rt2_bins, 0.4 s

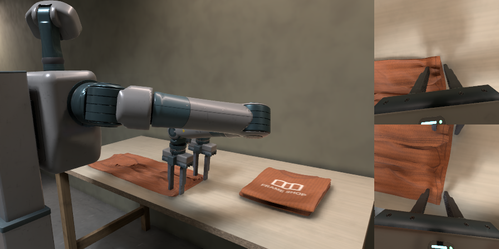R 430 -159 21, 0 10 -100, 2 -99 -10, 47. L 611 -153 20, 0 10 -100, 2 -99 -10, 47. Base. Camera -355 -868 503, 76 62 -19, 63 -78 -3

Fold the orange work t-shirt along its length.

0 128 128 125 128 128 128 162 128 128 125 128 128 128 162 128 128 128
